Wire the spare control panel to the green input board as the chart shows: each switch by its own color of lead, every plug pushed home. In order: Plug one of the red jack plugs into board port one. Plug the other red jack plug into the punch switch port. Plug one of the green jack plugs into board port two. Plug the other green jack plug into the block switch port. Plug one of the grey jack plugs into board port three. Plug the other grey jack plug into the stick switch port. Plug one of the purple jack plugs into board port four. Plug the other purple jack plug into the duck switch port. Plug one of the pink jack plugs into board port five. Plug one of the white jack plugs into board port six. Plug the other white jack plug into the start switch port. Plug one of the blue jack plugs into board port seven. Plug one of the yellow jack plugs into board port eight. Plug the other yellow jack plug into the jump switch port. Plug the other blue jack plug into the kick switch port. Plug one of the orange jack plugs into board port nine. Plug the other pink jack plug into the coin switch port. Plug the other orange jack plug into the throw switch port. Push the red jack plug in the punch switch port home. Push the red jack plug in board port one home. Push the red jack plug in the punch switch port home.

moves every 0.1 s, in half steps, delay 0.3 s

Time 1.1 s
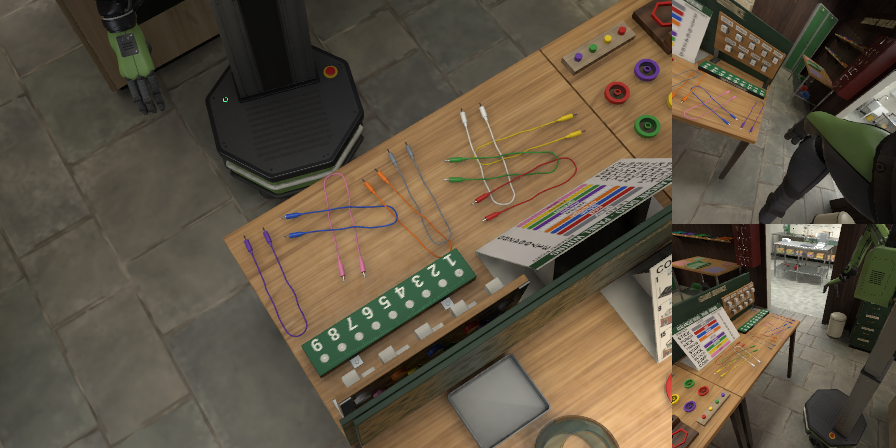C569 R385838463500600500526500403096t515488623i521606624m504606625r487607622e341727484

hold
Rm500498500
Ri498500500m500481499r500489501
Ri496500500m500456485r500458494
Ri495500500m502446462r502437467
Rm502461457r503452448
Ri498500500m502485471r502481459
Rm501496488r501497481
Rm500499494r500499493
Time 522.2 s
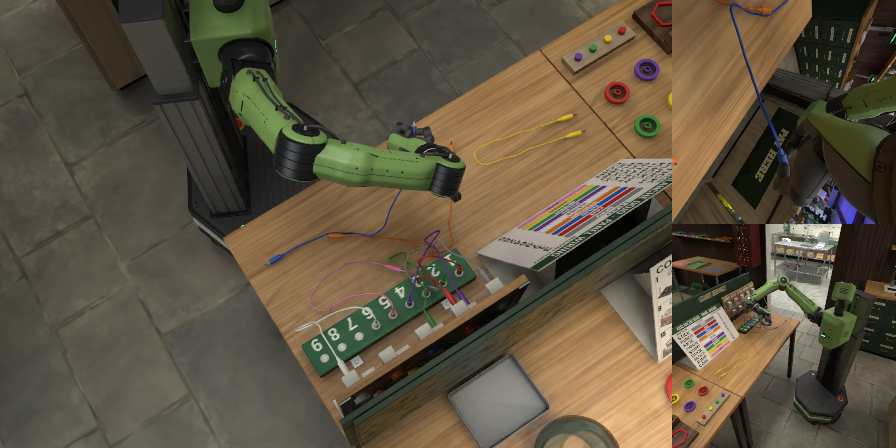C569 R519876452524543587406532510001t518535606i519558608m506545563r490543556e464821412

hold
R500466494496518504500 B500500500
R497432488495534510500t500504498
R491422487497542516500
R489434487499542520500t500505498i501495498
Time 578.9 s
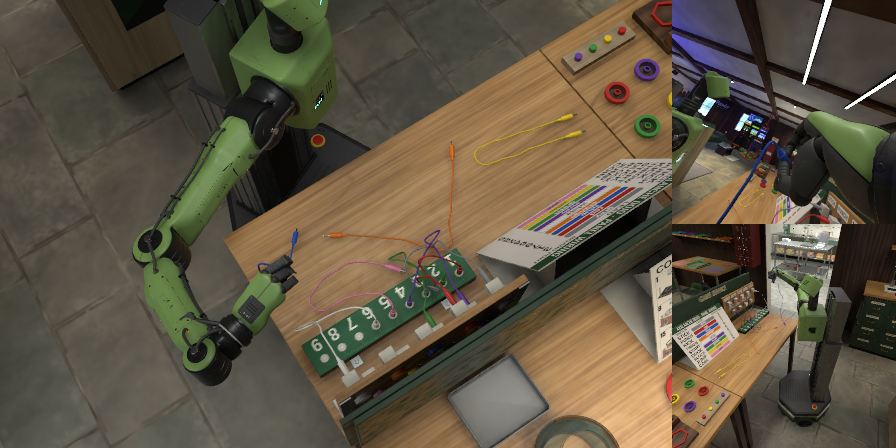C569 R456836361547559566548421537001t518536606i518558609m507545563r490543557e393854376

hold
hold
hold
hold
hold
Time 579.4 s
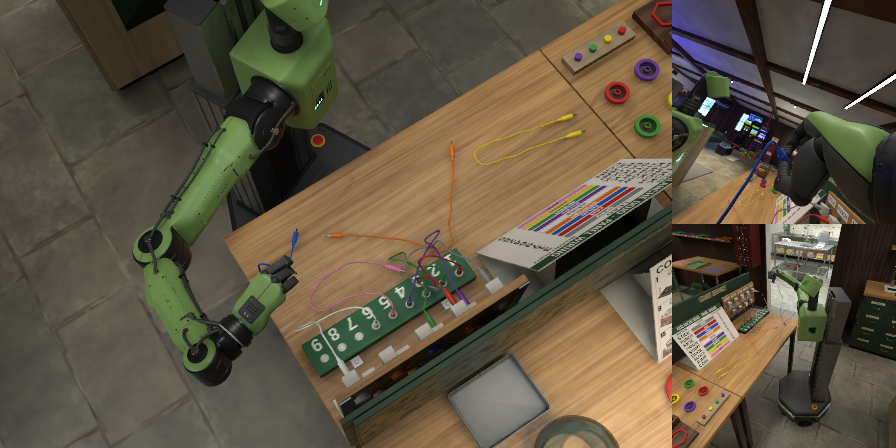C569 R457836361547559566548421537001t518536606i518558609m507545563r490543557e393854376

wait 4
R499538482509502515500
R496578462520506533500
R491600452527510544500
R485606455527512548500t501505497i501495497
R479608461525514548500t501506497i501494497r500500499
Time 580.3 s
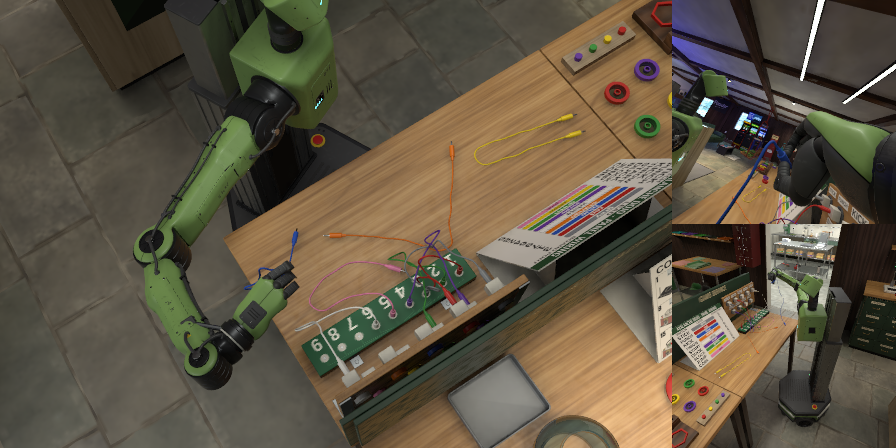C569 R456842359543559568555423532001t518536606i518558609m507545563r490543557e393854376

R478610465523516549500t501507497i501493497
R478608467521518551500t501508496i501492496m500500499
R476608469519520551500t501509495i501491495
R474608474515522551500t501510495i502491495
R474604474511522549500
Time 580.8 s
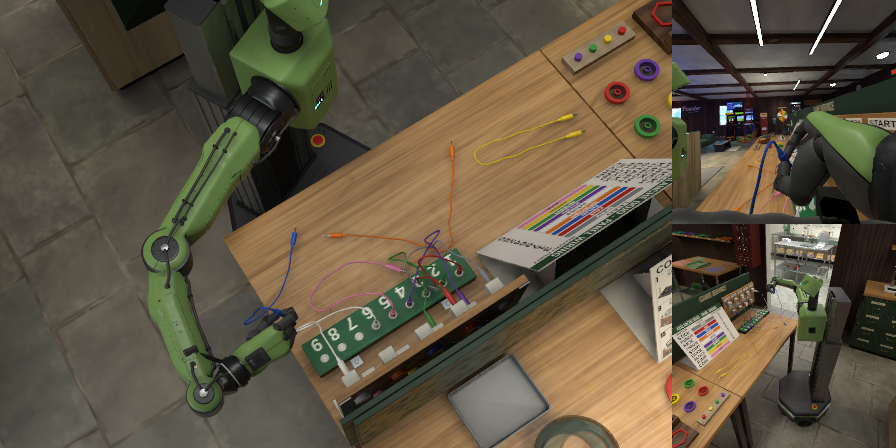C569 R451871348528555579586448506001t518536606i518558609m507545563r490543556e395855374

R492590470503524544500
R520572467494526536500
R558546462486526525500
R586526466481524515500
R604516491484518507500
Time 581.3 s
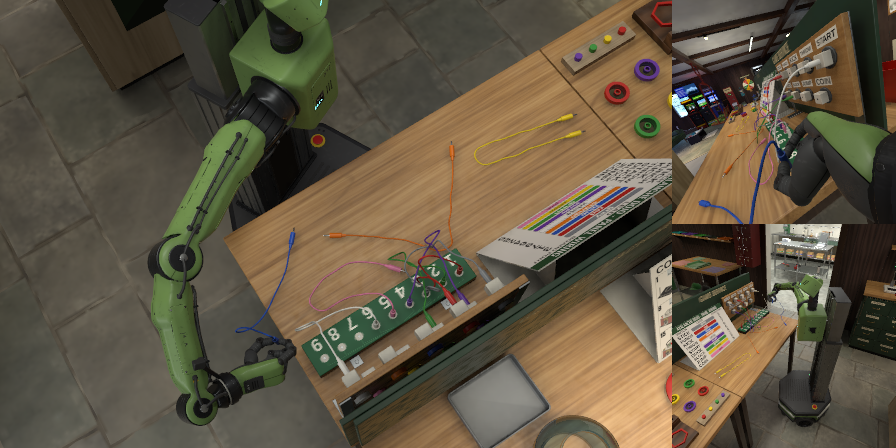C569 R447899340522557579597492479000t518536606i519558609m507545562r490543556e400855372

R610514521490510503500
R609514541492506501500
R602512552494506500500
R588510552496506500500
R569508548496506498500
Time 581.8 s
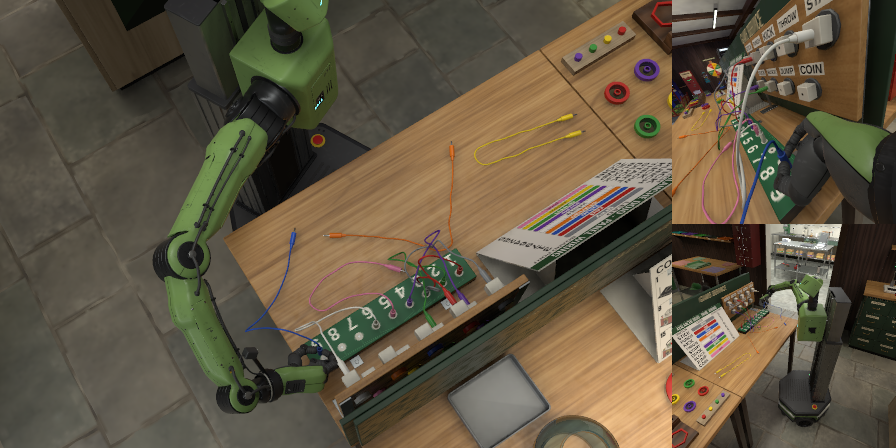C569 R470905339526567570594497467000t518536606i519558609m507545562r490543556e404849371

R540504527496504498500
R515500509
Rt501508496i501492496
Rt501505497i500495497
Rt501504498i500496498
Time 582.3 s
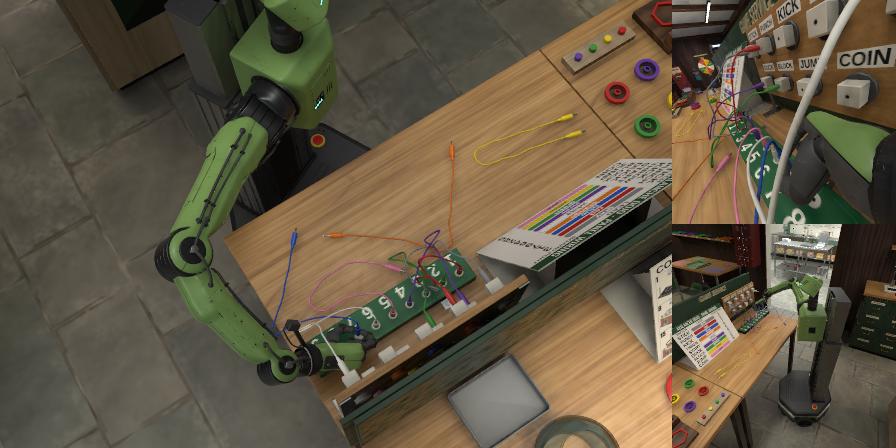C569 R487908349528569566593497464000t518536606i519558609m507545562r490543556e406845371

Rm500500501
R500500502
Rr500500501
hold
hold
